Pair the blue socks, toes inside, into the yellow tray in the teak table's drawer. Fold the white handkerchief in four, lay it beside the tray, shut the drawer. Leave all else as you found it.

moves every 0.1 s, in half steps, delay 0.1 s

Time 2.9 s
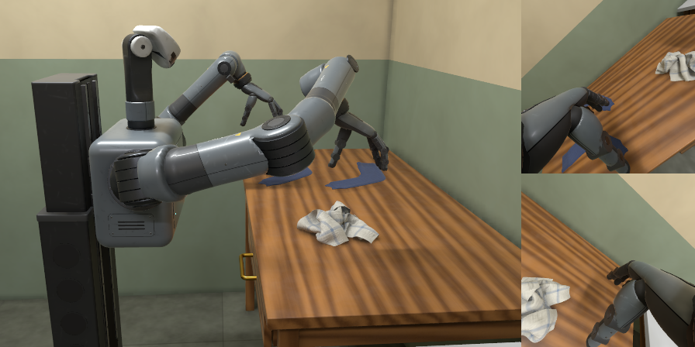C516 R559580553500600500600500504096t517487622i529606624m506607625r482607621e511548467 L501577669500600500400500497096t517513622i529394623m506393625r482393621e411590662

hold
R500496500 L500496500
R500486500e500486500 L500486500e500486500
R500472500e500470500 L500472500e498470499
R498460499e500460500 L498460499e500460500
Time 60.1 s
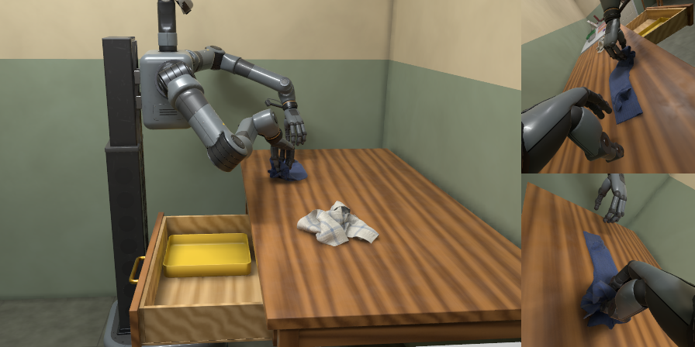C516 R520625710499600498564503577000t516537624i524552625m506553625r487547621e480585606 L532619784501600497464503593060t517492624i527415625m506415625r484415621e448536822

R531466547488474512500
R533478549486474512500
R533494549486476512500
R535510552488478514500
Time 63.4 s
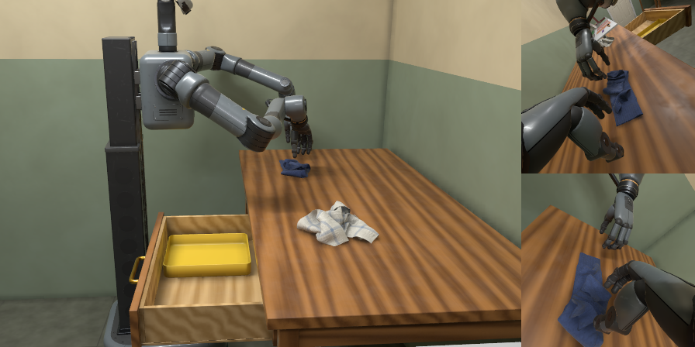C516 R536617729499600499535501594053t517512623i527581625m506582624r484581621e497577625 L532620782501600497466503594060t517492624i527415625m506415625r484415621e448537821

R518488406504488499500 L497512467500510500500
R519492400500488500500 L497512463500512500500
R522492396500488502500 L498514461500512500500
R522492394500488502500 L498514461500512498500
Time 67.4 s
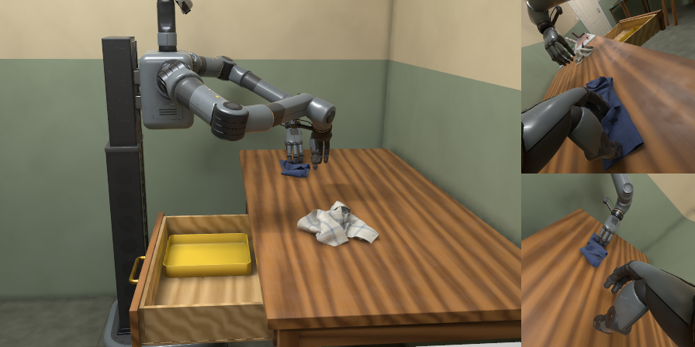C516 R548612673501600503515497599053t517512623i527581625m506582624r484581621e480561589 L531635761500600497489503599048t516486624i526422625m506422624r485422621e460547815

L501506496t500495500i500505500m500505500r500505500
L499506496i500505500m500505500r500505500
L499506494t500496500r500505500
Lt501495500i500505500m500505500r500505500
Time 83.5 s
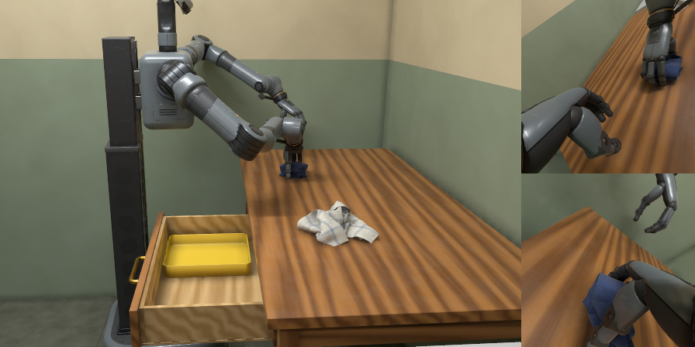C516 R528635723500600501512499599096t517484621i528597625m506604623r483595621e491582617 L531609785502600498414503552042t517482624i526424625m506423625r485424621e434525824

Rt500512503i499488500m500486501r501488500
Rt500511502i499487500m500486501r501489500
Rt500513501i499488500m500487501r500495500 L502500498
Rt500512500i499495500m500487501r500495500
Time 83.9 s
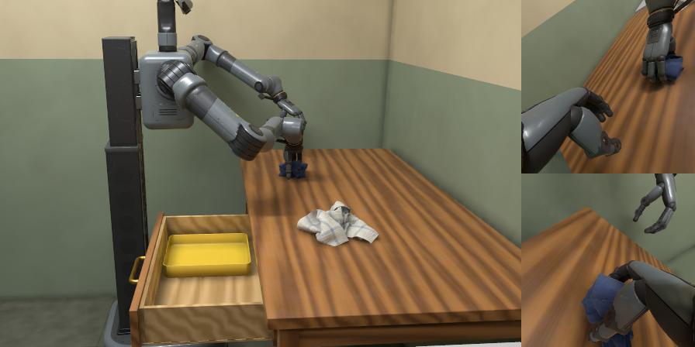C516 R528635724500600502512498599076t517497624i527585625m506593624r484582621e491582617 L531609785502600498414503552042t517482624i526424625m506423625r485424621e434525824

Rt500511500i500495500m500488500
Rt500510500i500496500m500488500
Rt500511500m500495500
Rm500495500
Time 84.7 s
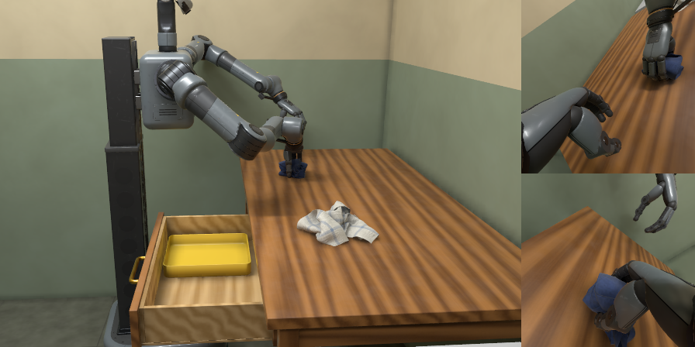C516 R528635723500600500512500599031t517524622i526570623m506574623r485574621e491582617 L531609785502600498415503552042t517482624i526424625m506423625r485424621e434525824

Rt501514497i499490498m500492499r501492500
R500506500t500499501i500496501m500494501r501491500e483526507
Rt500495502i500498501r501492500e463552519
R498506500t500495502i500499501r501494499e451562527
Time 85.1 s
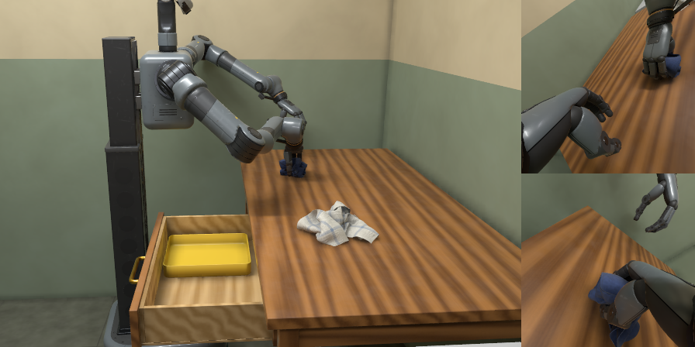C516 R528635723500600501512499599017t517531621i525563623m506567623r486565622e487587619 L531609785502600498414503552042t517482624i526424625m506423625r485424621e434525824

Ri500499501m500498501r500495499e448564535
Rt500497501r500496500e447560541
Ri500500501e446556547
R498508498i500500501m500499501r500497500e446550552
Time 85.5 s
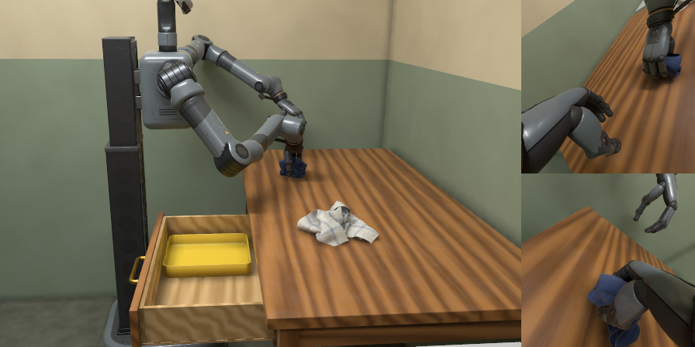C516 R528635723500600500513500599020t517527623i525562624m506565624r486561621e476600628 L531609785502600498414503552042t517482624i526424625m506423625r485424621e434525824

R498502498500498500500m500499500e452540551
R498480498t500499500e475520531
R497456493498500500500i500499500m500498500r500498500e499502508
R491440482t500500501 L500500498
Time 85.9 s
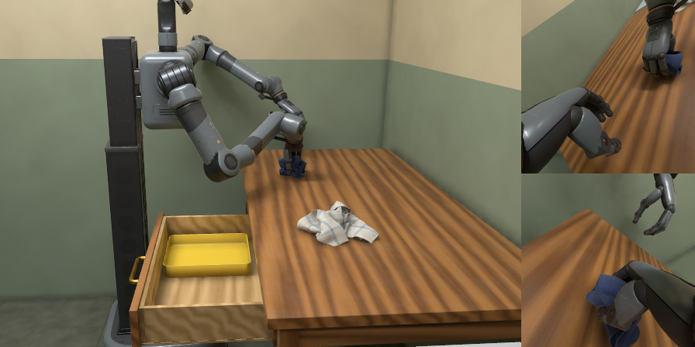C516 R528632723500600501512500599022t517525623i525563625m506564624r486559621e470605635 L531609785502600498414503552042t517482624i526424625m506423625r485424621e434525824

R483440467
R476448448r500498500
R474458431500502500500t500502500i500498500m500499500
R476476416r500498500
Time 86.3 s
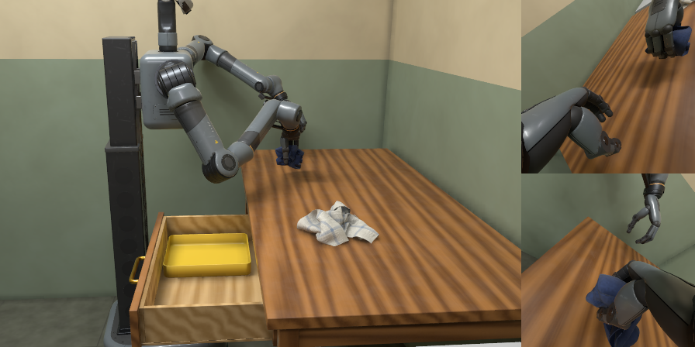C516 R523619712501600500513500599021t516525624i525562625m506563625r487557621e467605627 L531609785502600498414503552042t517482624i526424625m506423625r485424621e434525824

R478492402500504502500m500498500
R480502394500506502500t500503500r500498499e438502440
R481506388500506502500e430498441
R483506388500504502500i500498500e430492443
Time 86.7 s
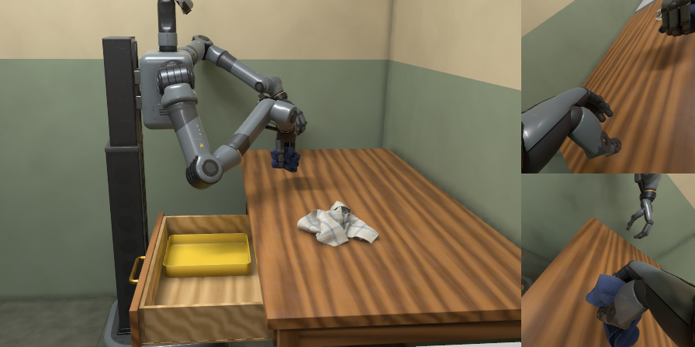C516 R519619688500600500517500599019t516525624i525562625m506561625r487556621e454605613 L532609784502600498414503552042t517482624i526424625m506423625r485424621e434525824

R482506390500504500500m500499500r500498500e433488449
R482508390498506500500t500503499i500497499e432486453
R484508392498506502500m500498499r500498500e435484462
R482508392500506502500e434482468
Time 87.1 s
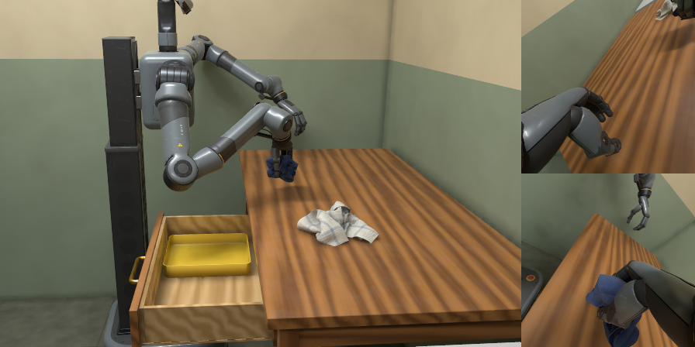C516 R515620664500600500521500598018t516526624i525560625m506561625r487555621e439602603 L531609784502600498414503552042t517482624i526424625m506423625r485424621e434525824

R478508393500506500500i500498500m500498500e435474462
R471506395500506500500e434470466
R467506398500504502500e432474480
R458506403500506502500e430478491
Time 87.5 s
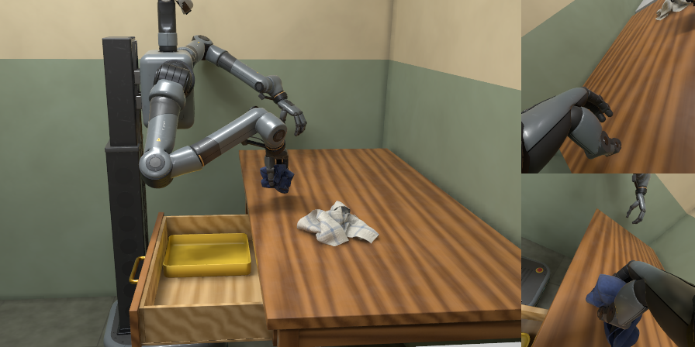C516 R509621640500600501525499597017t516526624i525560625m506560625r487554621e423596597 L531609784502600498414503552042t517482624i526424625m506423625r485424621e434525824

R449508407498506500500e427482499
R438508414498506500500e422480506
R429506422e419476514
R417506435500504502500e413474525
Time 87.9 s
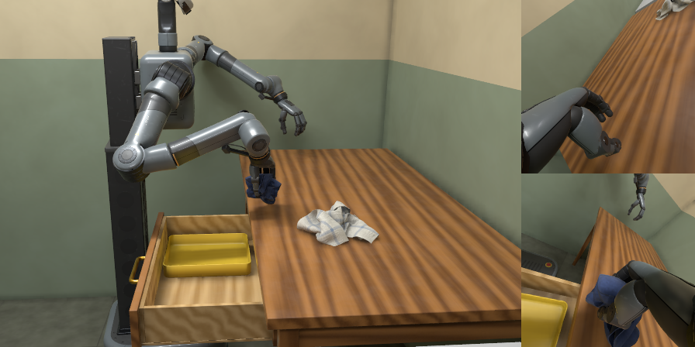C516 R495623621501600500529500596017t516526624i525560625m506560625r487554621e405592598 L532609784502600498414503552042t517482624i526424625m506423625r485424621e434525824

R409506446500506502500
R404506455
R402508463500504502500e418478558
R413518471500504502500e434484563
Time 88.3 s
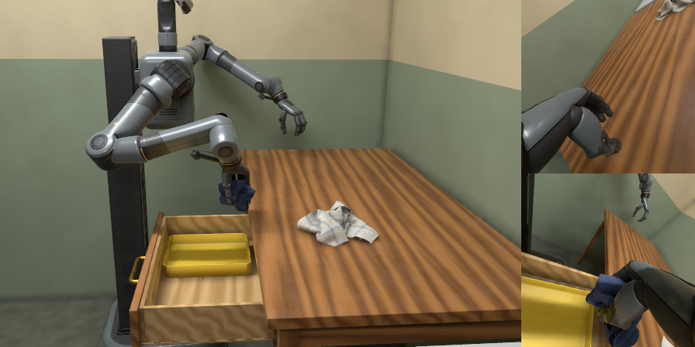C516 R474624610500600500533500594017t516526624i525560625m506560625r487554621e386586609 L531609784502600498414503552042t517482624i526424625m506423625r485424621e434525824

R429532477e448482551
R455552487500502502500
R477570494 L500500500
R492578497
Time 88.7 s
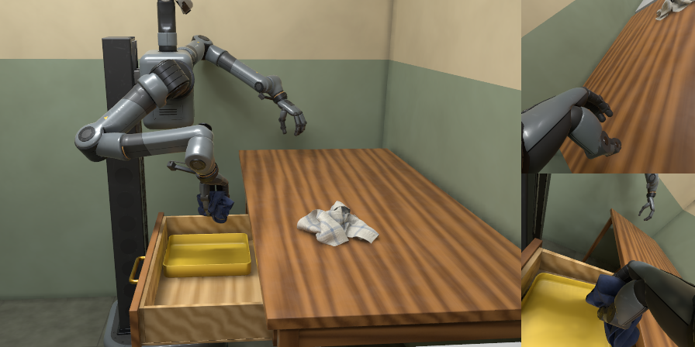C516 R463635607500600500534500594017t516526624i525560625m506560625r487554621e378584617 L531609785502600498414503552042t517482624i526424625m506423625r485424621e434525824

R500580500500500500500
R502574500
R500564500
R500556500
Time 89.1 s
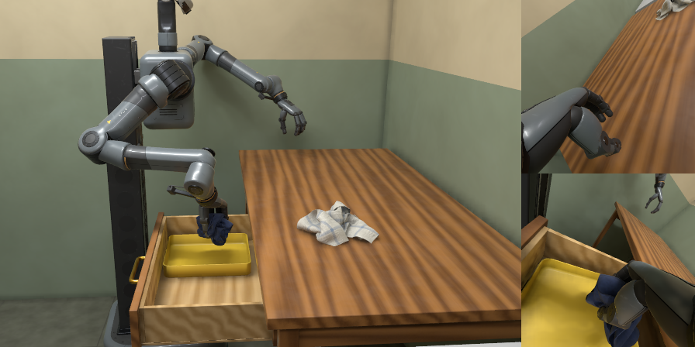C516 R463650607500600500534500594017t516526624i525560625m506560625r487554621e380586618 L531609785502600498414503552042t517482624i526424625m506423625r485424621e434525824

R500552500
R500550500
R500546500 L500500498
R500526500e507510509
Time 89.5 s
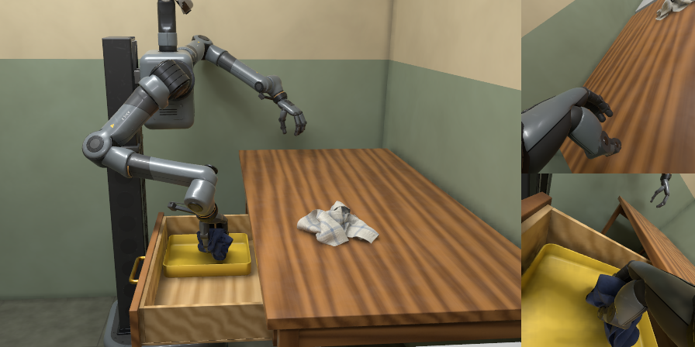C516 R463663606500600500534500594017t516526624i525560625m506560625r487554621e383590619 L531609784502600498414503552042t517482624i526424625m506423625r485424621e434525824

L500500500
hold
hold
hold
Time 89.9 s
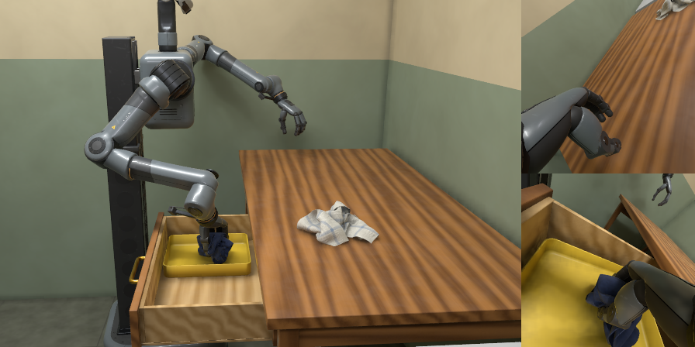C516 R463664607500600500534500594017t516526624i525560625m506560625r487554621e383590620 L531609784502600498414503552042t517482624i526424625m506423625r485424621e434525824

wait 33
Rt500496501i500505501m500507501r499507502
Rt500478501i502526502m500524503r497530504
Rt501466498i504539499m500545499r496545501
Rt501464496i504540496m500538498r496544497
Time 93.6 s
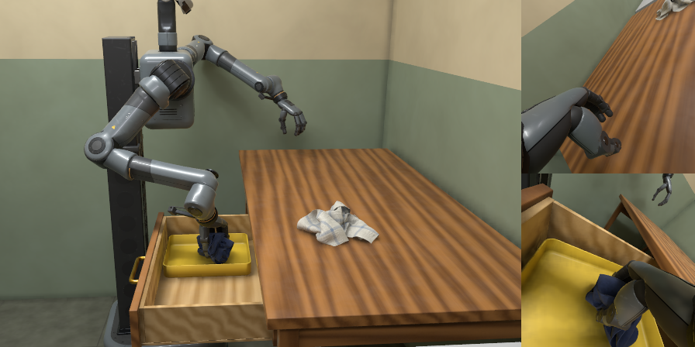C516 R463664607500600500534500594042t516515625i526574627m506574627r485571625e383590620 L531609784502600498414503552042t517482624i526424625m506423625r485424621e434525824

Ri503527495
Rt500487497i501514496m500512497r499514496
Rr499507498
Rt500498499
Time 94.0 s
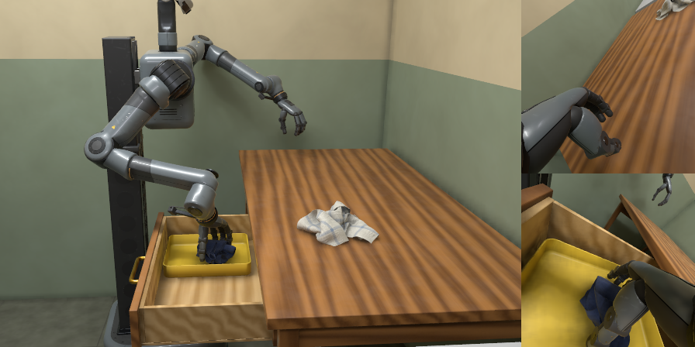C516 R463664607500600500534500594096t517484621i529609622m506608624r482608620e383590620 L531609784502600498414503552042t517482624i526424625m506423625r485424621e434525824

R500484500
R500464500
R502450500
R504444501
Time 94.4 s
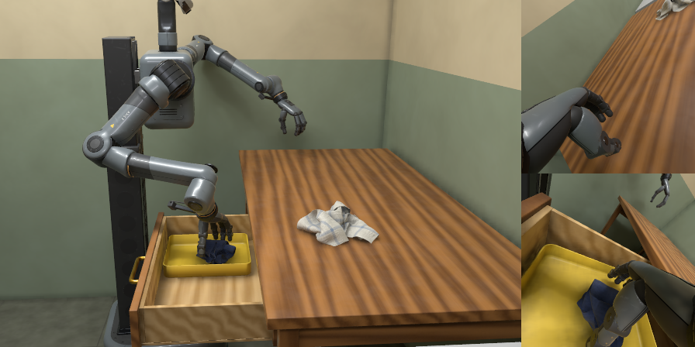C516 R463659607500600500534500594096t517484620i529609622m506610623r482610620e382589619 L531609784502600498414503552042t517482624i526424625m506423625r485424621e434525824

R508438501
R516432502
R533432507500502500500 L499500492
R551434512500504500500 L499498480
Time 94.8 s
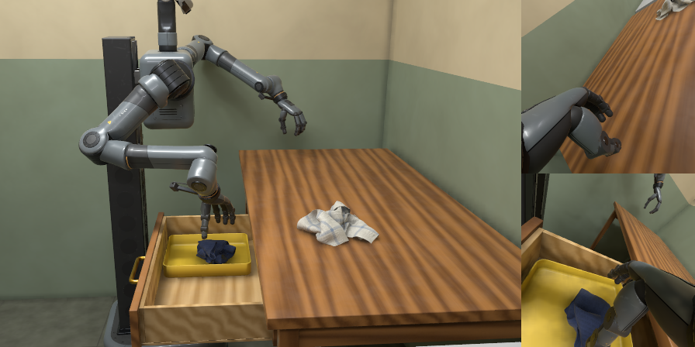C516 R467642607500600500535500594096t517484620i529609622m506610623r482610620e382587616 L531609784502600498414503552042t517482624i526424625m506423625r485424621e434525824

R570444519500506500500e545528472 L497498465500498500500
R585456525502508500500 L497498453
R594464532502510500500 L497498443500498500500
R595468539500512500500 L497496437500496498500
